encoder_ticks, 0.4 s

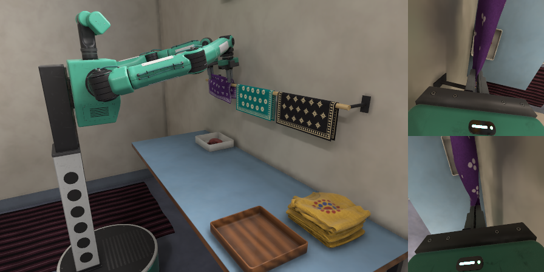R joints 103 16 -88 55 -88 95 -51, 776 -128 455, 14 1 -99, 99 0 14, 2. L joints 100 13 -82 52 86 -98 -51, 779 107 454, 14 0 -99, -99 0 -14, 5. Torso joints 737. Base. Camera -67 -1464 637, 42 85 -31, 89 -45 -3
3220,2235,1051,2674,1046,3134,1465,2,3191,2199,1117,2645,3032,929,1467,5,737,0,0,2048

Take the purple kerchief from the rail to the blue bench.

3222,2235,1052,2674,1047,3136,1465,4,3192,2200,1118,2644,3032,928,1466,2,737,0,0,2048
